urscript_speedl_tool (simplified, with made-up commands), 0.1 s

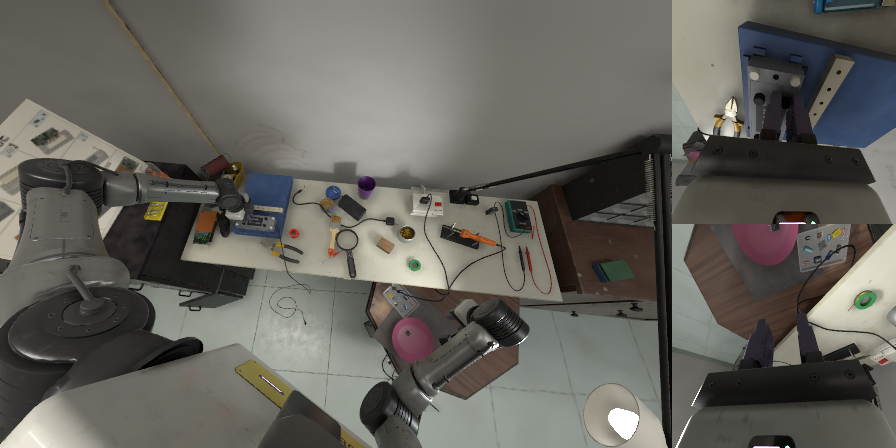R 354 699 -14, 0 100 0, -61 0 79, 30. L -345 789 353, 0 100 0, 10 0 99, 11. Base. Head 32 68. Camera 868, 0 93 38, 100 0 0

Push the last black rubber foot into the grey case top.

right: speedl(in_tool([0.000, 0.000, 0.000, 0.00, 0.00, 0.00]), a=5)
right: rq_move(173)
left: speedl(in_tool([0.001, -0.003, 0.010, 0.00, 0.00, 0.00]), a=5)
left: rq_move(185)
set_base([0.000, 0.000, 0.00])
set_head([0.00, 0.00])
